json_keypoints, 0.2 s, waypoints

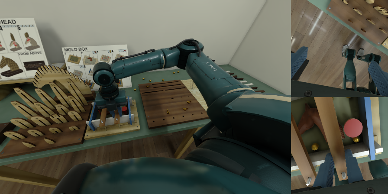R 406 -75 72, 0 0 -100, -35 -94 0, 21. L 438 325 298, 0 0 -100, 0 -100 0, 110. Base. Head -31 43. Camera 100 -43 440, 62 -38 -68, -52 -85 0
{"right": {"points": [406.7, -74.4, 192.4, 413.6, -55.4, 72.4, 399.3, -93.6, 72.4]}, "left": {"points": [438.2, 324.6, 417.8, 438.3, 259.7, 297.8, 438.1, 389.7, 297.8]}, "base": [0.0, 0.0, 0.000], "head": [-0.549, 0.750]}

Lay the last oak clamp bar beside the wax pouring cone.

{"right": {"points": [407.8, -75.1, 191.4, 410.6, -66.2, 71.3, 403.5, -84.8, 71.5]}, "left": {"points": [437.9, 324.7, 417.7, 438.0, 259.7, 297.7, 437.9, 389.7, 297.7]}, "base": [-0.1, 0.0, 0.000], "head": [-0.548, 0.750]}
